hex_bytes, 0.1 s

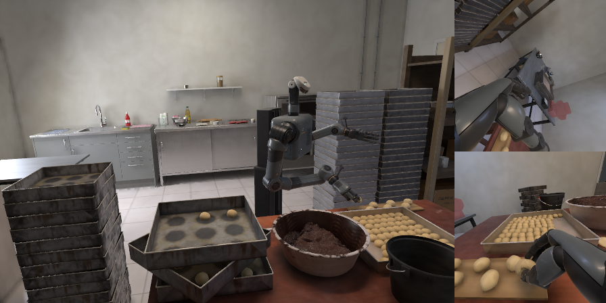R 703 644 1449, 69 71 -14, -12 -8 -99, 21, tips 16 27 124, 25 64 125, 6 64 125, -13 41 63. L 908 337 1727, 43 -2 -90, -84 -37 -40, 96, tips 17 13 122, 29 -106 123, 6 -107 125, -18 -107 121. Base. Camera 722, -1 23 97, 100 4 0

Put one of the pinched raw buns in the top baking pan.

7FF8607D37D780E829F0F800800800800800800800800800800800800800800800800800800000800800800800800800800800800800800800800800800
